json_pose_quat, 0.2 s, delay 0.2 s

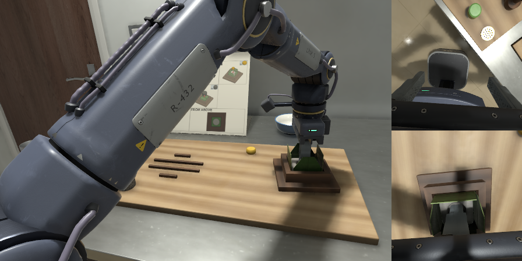R 226 -744 59, -1 1 -100, 81 -59 -1, 0. L 370 -73 251, 0 0 -100, 0 -100 0, 110. Base. Camera -170 -294 403, 84 -37 -40, -44 -89 -9
{"right": {"position": [0.226, -0.744, 0.059], "rotation": [0.005, -0.892, -0.453, 0.002], "gripper": 0.000}, "left": {"position": [0.370, -0.073, 0.251], "rotation": [0.001, -1.000, 0.001, 0.001], "gripper": 0.110}, "base": [0.000, 0.000, 0.000]}

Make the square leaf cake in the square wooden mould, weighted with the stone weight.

{"right": {"position": [0.253, -0.740, 0.122], "rotation": [0.000, -0.892, -0.453, -0.002], "gripper": 0.040}, "left": {"rotation": [0.000, -1.000, 0.001, 0.000]}}
